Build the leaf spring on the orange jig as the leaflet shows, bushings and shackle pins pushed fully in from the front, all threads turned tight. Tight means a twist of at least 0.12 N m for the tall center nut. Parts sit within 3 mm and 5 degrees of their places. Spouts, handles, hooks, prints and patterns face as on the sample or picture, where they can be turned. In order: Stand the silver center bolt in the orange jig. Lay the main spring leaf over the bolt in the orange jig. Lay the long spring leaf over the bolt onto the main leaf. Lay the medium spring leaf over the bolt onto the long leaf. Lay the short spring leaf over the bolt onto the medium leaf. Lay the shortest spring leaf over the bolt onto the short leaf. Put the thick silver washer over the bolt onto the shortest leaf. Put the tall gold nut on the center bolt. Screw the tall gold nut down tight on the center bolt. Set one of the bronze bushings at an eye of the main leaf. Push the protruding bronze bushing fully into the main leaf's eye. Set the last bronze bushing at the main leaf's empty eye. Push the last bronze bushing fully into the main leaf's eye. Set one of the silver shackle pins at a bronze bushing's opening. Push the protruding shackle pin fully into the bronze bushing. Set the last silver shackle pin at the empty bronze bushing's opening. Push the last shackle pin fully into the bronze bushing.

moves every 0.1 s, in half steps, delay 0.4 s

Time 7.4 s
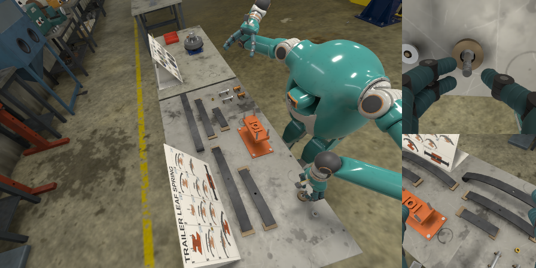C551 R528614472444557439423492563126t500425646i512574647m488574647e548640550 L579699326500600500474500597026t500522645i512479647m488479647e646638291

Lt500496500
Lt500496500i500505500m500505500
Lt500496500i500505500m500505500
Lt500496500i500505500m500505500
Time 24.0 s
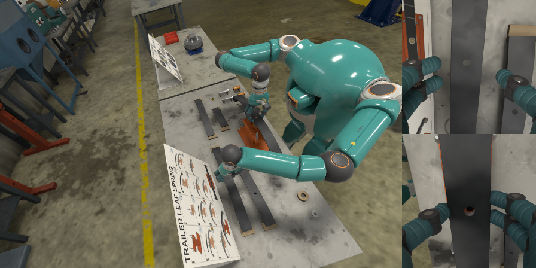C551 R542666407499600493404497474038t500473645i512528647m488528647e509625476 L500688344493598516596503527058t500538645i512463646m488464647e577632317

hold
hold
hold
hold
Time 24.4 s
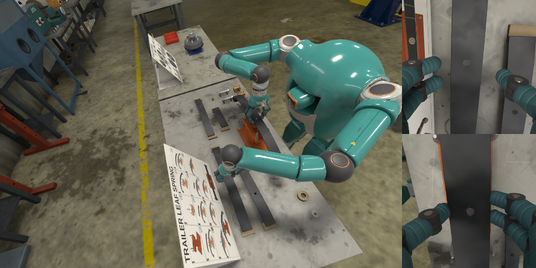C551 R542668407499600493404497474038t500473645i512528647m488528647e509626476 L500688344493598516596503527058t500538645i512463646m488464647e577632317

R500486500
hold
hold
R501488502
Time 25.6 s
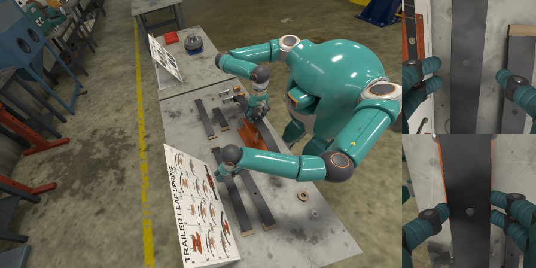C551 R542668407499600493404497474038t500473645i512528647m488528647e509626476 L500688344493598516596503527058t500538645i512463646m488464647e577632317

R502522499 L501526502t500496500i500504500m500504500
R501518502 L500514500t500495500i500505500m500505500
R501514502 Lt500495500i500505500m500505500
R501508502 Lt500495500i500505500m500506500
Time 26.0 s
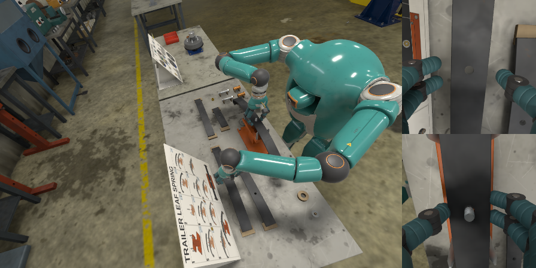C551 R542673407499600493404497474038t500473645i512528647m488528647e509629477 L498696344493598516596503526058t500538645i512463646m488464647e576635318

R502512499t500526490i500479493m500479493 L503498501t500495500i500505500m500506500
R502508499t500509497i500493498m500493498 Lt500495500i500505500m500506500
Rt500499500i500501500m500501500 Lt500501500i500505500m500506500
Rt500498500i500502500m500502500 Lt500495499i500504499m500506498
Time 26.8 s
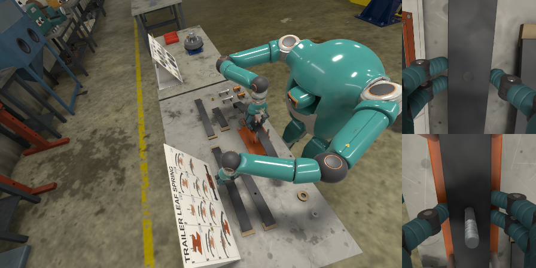C551 R542681407499600492404497474040t500472644i512529647m488528647e509634478 L499699344492598516597503526042t500530646i512471647m488472647e576637319

Rt500490502m500507500
Ri500501500m500501500
Rt500499501m500499500
Rt500501500m500498500
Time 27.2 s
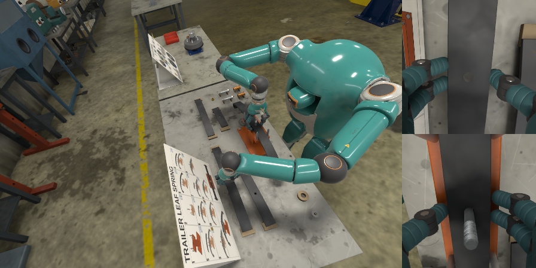C551 R542681407499600492404497474047t500469644i512533647m488532647e509634478 L499700344492598516597503526038t500528645i512473646m488473646e576637319

Ri500498500
Rt500508498i500494498m500494499
Rt500514497i500488497m500489498
R501500502t500514497i500487497m500489498
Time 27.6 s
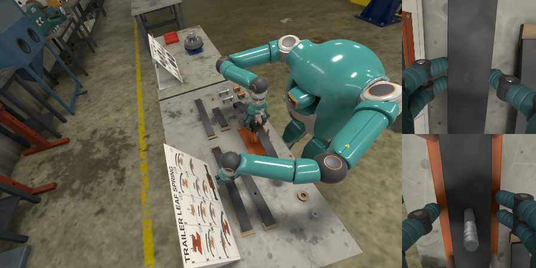C551 R542681407499600492404497474059t500461646i512536647m488537647e509634478 L499700344492598516597503526038t500528644i512473646m488473646e576637319

R503492501t500507499i500493499m500493499
R501478502t500500501i500503501m500497500
R497456511t500495501i500507501m500501500e497466511 L499490498
R487444523498500501500i500508501 L499482498
R470442542497500499500 L500470500
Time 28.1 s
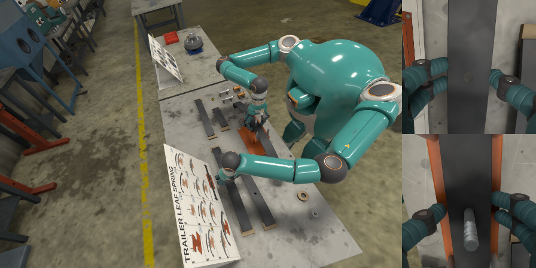C551 R542681407499600492404497474048t500467644i512529645m488536646e509634478 L499700344492598516597503526038t500528644i512473646m488473646e576637319

R455446561495500498500i500503500 L502456508
R440462571t500499500 L511442521
R429480572497500499500 L523430536
R423496569497500499500 L535428550
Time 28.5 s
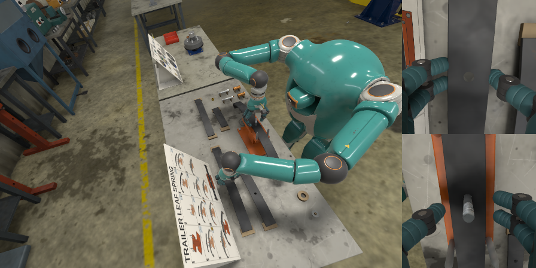C551 R541674409499600492404497474053t500464645i512534646m488535646e509629480 L499699344493598516597503526038t500528644i512473646m488473647e576637318

R421506565 L544430563
R419516562498500501500 L549436574
R418522560498500501500 L549438578e502468499
R418528560498500501500 L548442581e496468505
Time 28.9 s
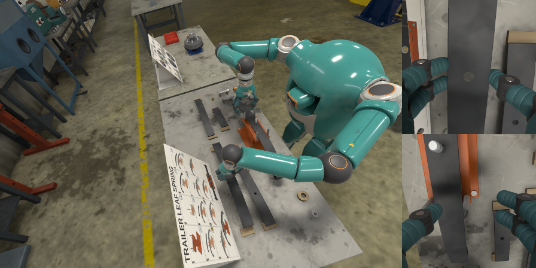C551 R528665423500599489404497474057t500462645i512537647m488536646e511624500 L501690348492598516597503526038t500528644i512472646m488473647e577633316

R419530557498500501500 L547446584e491470509
R420534555497500499500 L549452583e487476514
R420534555 L549450583e485474519
R423538555498500501500 L553454581e485476519
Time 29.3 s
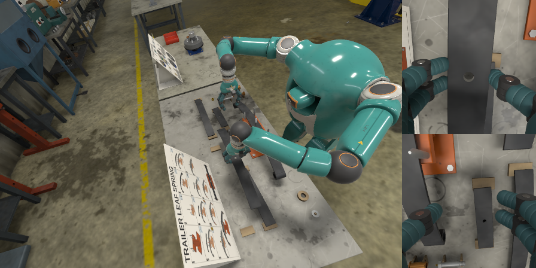C551 R511668436500599487404497474057t500462645i512537647m488537646e517625516 L511678363492598516596503526038t500528644i512472646m488473647e579627314

R424540557 L554460575e485478519
R425542554498500501500 L551468559e488482515
R430542552 L541474544e493482513
R442542545498500501500 L531482529e496488509
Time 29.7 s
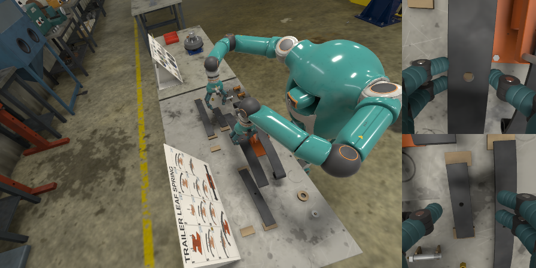C551 R493675447501599485404497474057t500462645i512537647m488537646e521627524 L521669381492598516596503526038t500528644i512472646m488473647e576621317

R456536536498500501500 L518486518e497492504
R477534521 L508490507e498496501
R492524506 Le500496500
R498510501
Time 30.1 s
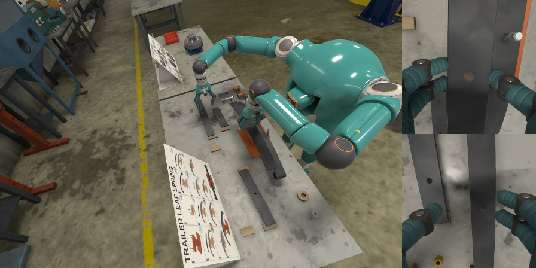C551 R477684458502599483404497474057t500462645i512537647m488537646e523630526 L531663394492598516597503526038t500528644i512473646m488473647e573618321

hold
hold
R502500499
L503492501
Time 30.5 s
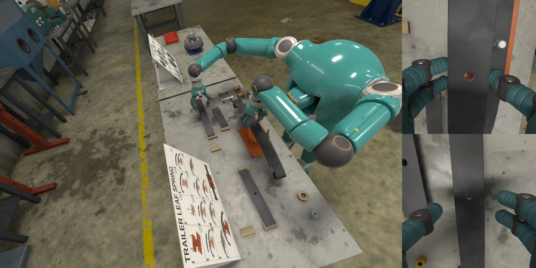C551 R470691463502598482404497474057t500462645i512537647m488537646e523633526 L534662397493598517597503526038t500528644i512473646m488473647e573617322

L505492506
L510492515
L518494527
L526498538t500467486i500527490m500529489
L525500541
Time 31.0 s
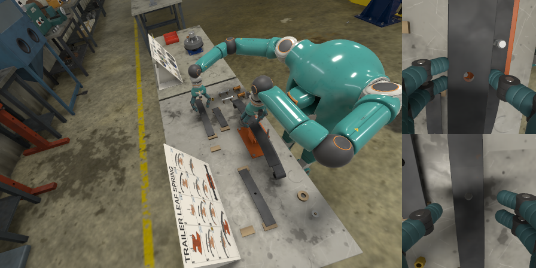C551 R470691463501598483404497474057t500462645i512537647m488537646e523633526 L534663397493598517597503526038t500528644i512473646m488473647e573617322

L523500536
L515500524
L508502512
L504498503
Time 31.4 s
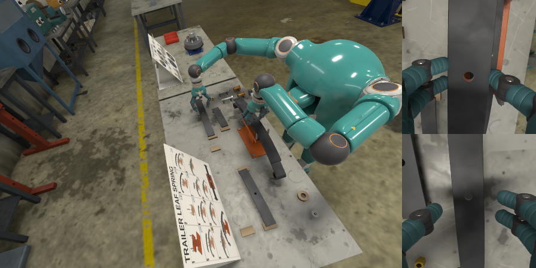C551 R470691463501598483404497474057t500462645i512537647m488537646e523633526 L537663402493598517597503526038t500528644i512473646m488473647e571617324

L502494499
hold
hold
L501492497
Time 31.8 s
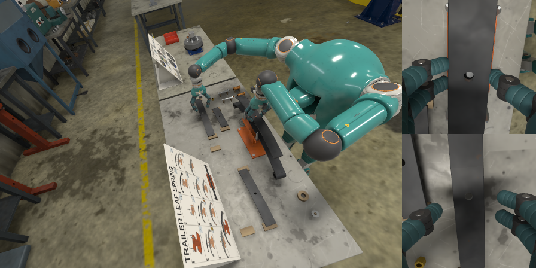C551 R470691463501598483404497474057t500462645i512537647m488537646e523633526 L540666408493598517597503526038t500528645i512473646m488473647e569618328

L502494495
L503498496
L502500499e500496500
L502502499e499498503
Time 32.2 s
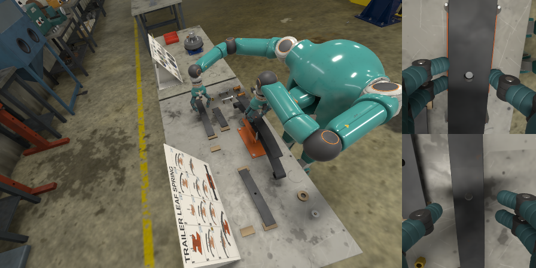C551 R470691463501598483404497474057t500462645i512537647m488537646e523633526 L541666408493598517597503526038t500528645i512473646m488473647e569618328

L502500499498500501500e500498500
Le499496503
hold
hold
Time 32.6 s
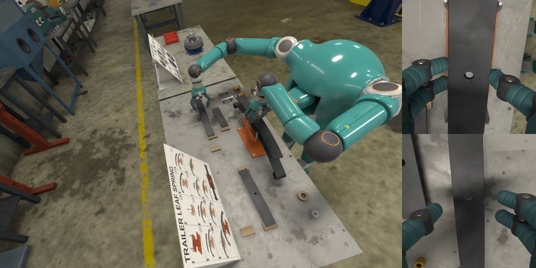C551 R470692463501598483404497474057t500462645i512537647m488537646e523633526 L541667407493598517597503526038t500528645i512473646m488473647e569619327

hold
hold
R502506499 L500500500
R501516497 L500510500
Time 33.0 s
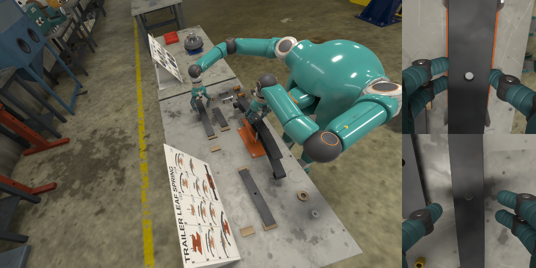C551 R470692463501598483404497474057t500462645i512537647m488537646e523633526 L541669407493598516597503526038t500528645i512473646m488473647e569619327

R500530496 L502522499
R500536496 L502526499
R500536496 L502528499
R501532497 L500522500
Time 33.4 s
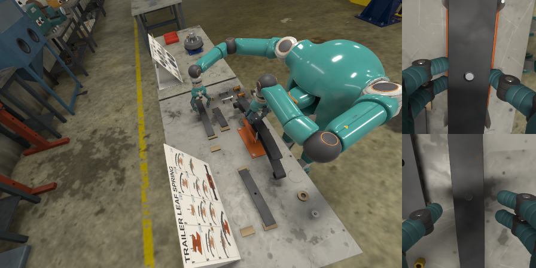C551 R470692463501598483404497474057t500462645i512537647m488537646e523633526 L541670407493598516597503526038t500528645i512473646m488473647e569619327

R502526499 L501514502
R501518502 L501508502
R501508502 L502502499
hold
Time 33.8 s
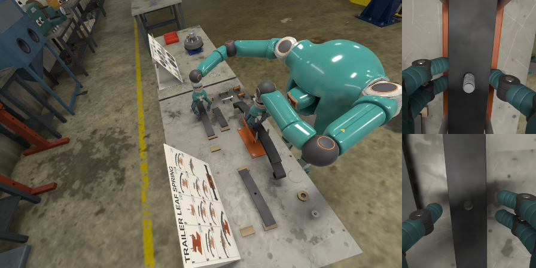C551 R470700462502598483404497474057t500462645i512537647m488537646e522636525 L541677407493598516597503526038t500528645i512473646m488473647e569624327

hold
Rt500504500i500496500m500496500 L500506500t500475491i500521494m500522493
Rt500505500i500495500m500495500 Lt500491498i500507499m500508499
Rt500505500i500495500m500495500 Lt500501500i500499500m500499500
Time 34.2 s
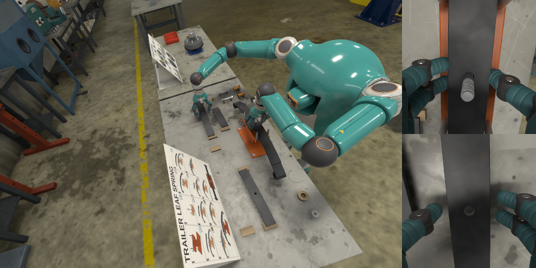C551 R470703462501598482404497474057t500462645i512537647m488537646e522638525 L541679407493598516597503526038t500528645i512473646m488473647e569626327

Rt500505500i500495500m500495500 Lt500502500i500498500m500498500
Rt500505500i500495500m500495500 Lt500503500i500497500m500497500
Rt500505500i500495500m500495500 Lt500503500i500496500m500496500
Rt500505500i500495500m500499500 Lt500506500i500494500m500494500
Rt500506499i500496499m500496499
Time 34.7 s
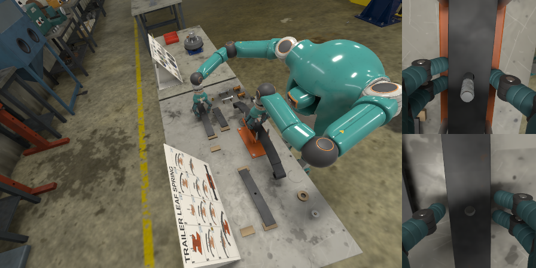C551 R470703462501598482404497474049t500467645i512533647m488533647e522638525 L541679407492598516597503526040t500529645i512472647m488472647e569626327

Rt500519494i500486496m500485496 Li500497500
Rt500531487i500476492m500475492 Lt500501501
Rt500534484i500473491m500473491
Rt500534484i500472490m500472490
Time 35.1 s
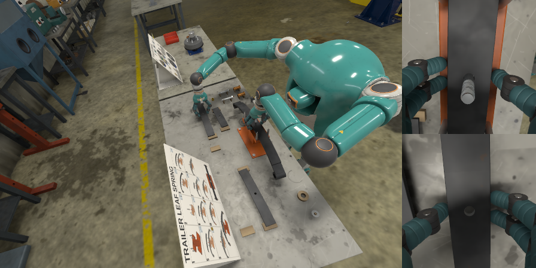C551 R470703462502598482404497474042t500471646i512529647m488529647e522638525 L541680407493598516597503526049t500533645i512468646m488468647e569626327

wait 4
R497496499
hold
hold
hold
R499488498 L500488500
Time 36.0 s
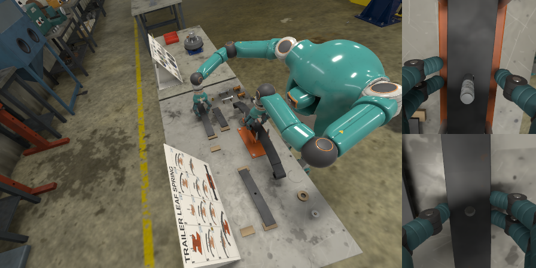C551 R470703462501598482404497474038t500473645i512528646m488528646e522638525 L541680407493598516597503526055t500536646i512465646m488465647e569626327

R499476498 L501476497
R504460495 L499458489e507470492
R512450489 L499448476e514464484
R527440473 L493448447502498499500
R543440457 L489460422t500502500i500498500m500498500
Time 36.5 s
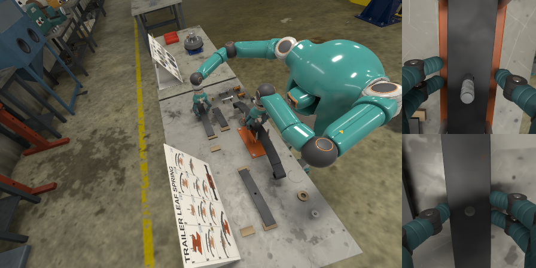C551 R470703462502598483404497474038t500473645i512528646m488528646e522638524 L541679407493598516597503526055t500536646i512465646m488465647e569626327

R556440442 L487476405
R562444437 L485492400500498500500
R564444436 L484508398
R565446438499500498500 L483520401
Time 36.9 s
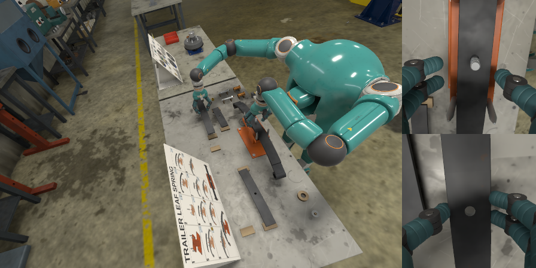C551 R473694459501598483404497474038t500473645i512528646m488528646e522635525 L540669402492598516596503526055t500536646i512465646m488465647e572619323

R566448437e484484472 L484530403501500502500
R568450436e481484467 L482536404501498502500
R569450438e481486463 L485540404e549514468
R572452438e480488456 L484544407500498500500e543512474
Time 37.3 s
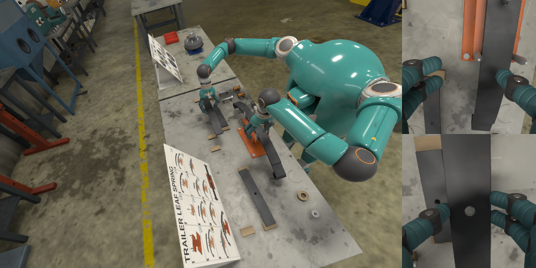C551 R485683447501599483404496474038t500473645i512528646m488528646e521631523 L536667381492598517596503528058t500538646i512463646m488463647e584620310

R573454440e480486452 L485546409
R575460441e479488446 L487552410
R578462442e479488441 L488548412501498502500
R580466445e481488438 L489550413
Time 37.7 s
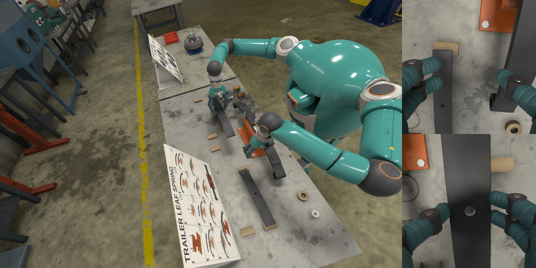C551 R500673434502599483404497474038t500473645i512528646m488528646e517629516 L533674360492598518596503528058t500538646i512463646m488463647e595624302

R573474454e484488443 L494546427
R562476464e491486451 L496540444501498502500
R544488477e493494465 L500536469
R527488486e496494479 L498522487
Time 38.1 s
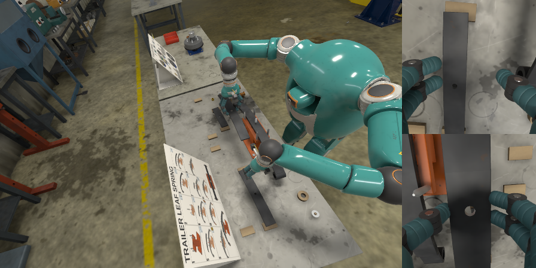C551 R516665421501599483404497474038t500473645i512528646m488528646e512626504 L530684340491598518596503529058t500538646i512463646m488463647e603627298

R513496495e497498490 L500516500
Re499496498
hold
R498494501
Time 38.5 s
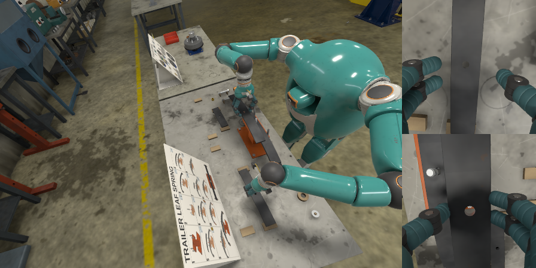C551 R530661414501599483404497474038t500473645i512528646m488528646e510624493 L528693328490598519595503530058t500538646i512463646m488463647e606631297

R500496500
R505496497
R516498492
R529500483
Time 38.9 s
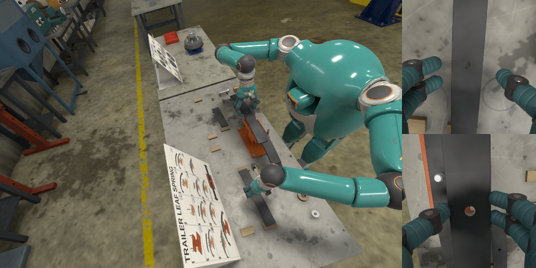C551 R531661413501599483404497474038t500473645i512528646m488528646e510624492 L528695328490598519595503530058t500538646i512463646m488463647e606632297

R540502477502500499500 L502500499
R542504476
R536506479
R522508486
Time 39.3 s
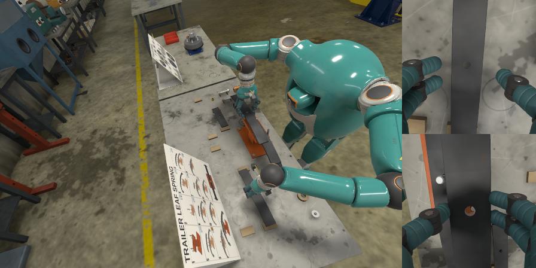C551 R532662412502599483404497474038t500473645i512528646m488528646e509624491 L528695328491598519595503530058t500538646i512463646m488463647e606632297

R511508495
hold
hold
R500494500
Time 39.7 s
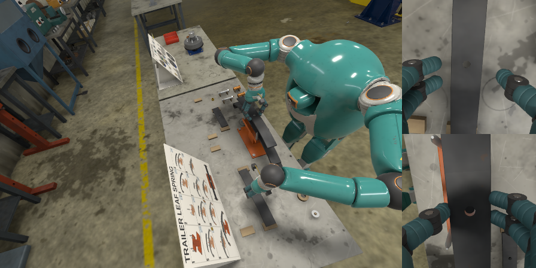C551 R541664407502599484404498474038t500473645i512528646m488528646e509625483 L528695328491598519595503530058t500538646i512463646m488463647e606632297

hold
hold
hold
hold
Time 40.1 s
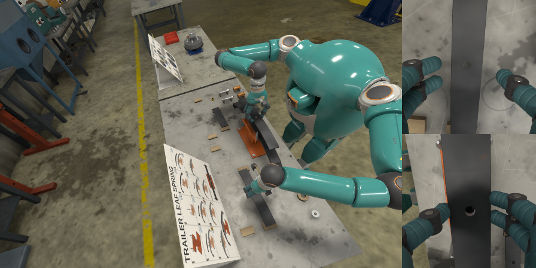C551 R542665407502599484404498474038t500473645i512528646m488528646e509626482 L528695328491598519595503530058t500538646i512463646m488463647e606632297

R503496501
hold
R500496500
hold
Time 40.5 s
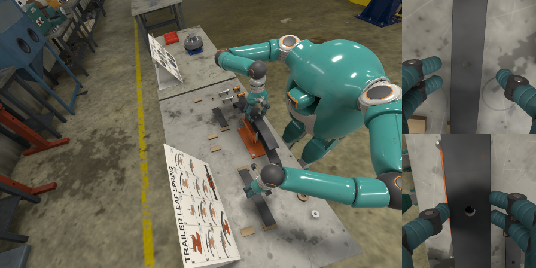C551 R542665407502599484404498474038t500473645i512528646m488528646e509626482 L528695328491598519595503530058t500538646i512463646m488463647e606632297

hold
R502496504
R500498504
R499502503
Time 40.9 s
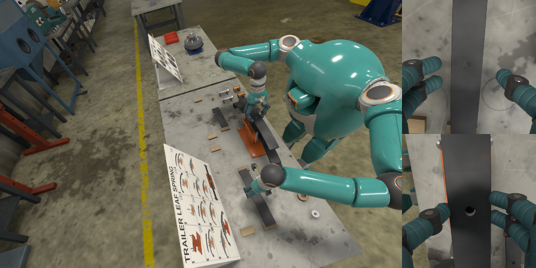C551 R542666407502599484404498474038t500473645i512528646m488528646e509626482 L528695328491598519595503530058t500538646i512463646m488463647e606632297

R501504502
R503504501
R500504500
R500500500
hold
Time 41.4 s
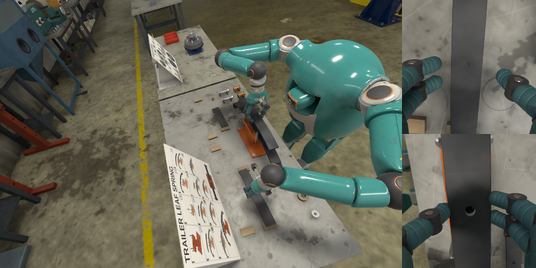C551 R542666407502599484404498474038t500473645i512528646m488528646e509627482 L528695328490598519595503530058t500538646i512463646m488463647e606632297

hold
R500502500 L498512501
R500510500 L496526500
R501520502 L494540501
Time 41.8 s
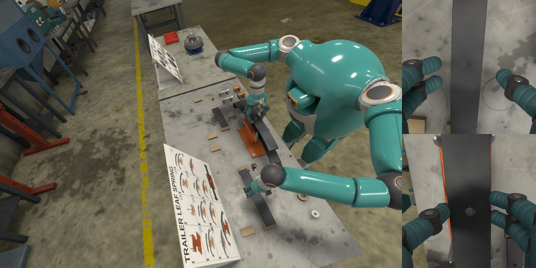C551 R542668407502599484404498474038t500473645i512528646m488528646e509628482 L528695328491598519595503530058t500538646i512463646m488463647e606632297

R501524502501500502500 L494542501
R501526502 L498538501
R500522500 L500528500500500500500t500496500i500504500m500504500
R500514500 L500516500t500495500i500505500m500505500
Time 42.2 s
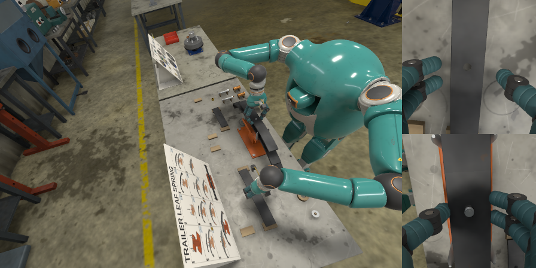C551 R542670407502599484404498474038t500473645i512528646m488528646e509629483 L528699328491598519595503530058t500538646i512463646m488463647e605633297

R500514500t500526490i500479494m500478493 Lt500495500i500505500m500505500
Rt500509498i500493499m500492499 Lt500495500i500505500m500505500
Rt500499500i500501500m500501500 Lt500495500i500505500m500505500
Rt500498500i500502500m500502500 Lt500494500i500505500m500505500
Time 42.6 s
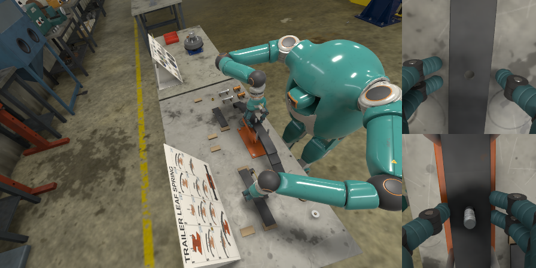C551 R542676407502599484404497474038t500473645i512528646m488528646e509632483 L527706328491598519595503530055t500536646i512465646m488465647e604637298

Rt500497500i500503500m500503500 Lt500494500i500505500m500506500
Rt500497500i500504500m500504500 Lt500498500i500501500m500501500
Rt500493500i500506500m500506500 Lt500486495i500510497m500511497
Ri500504500m500504500 Lt500473489i500520494m500521493
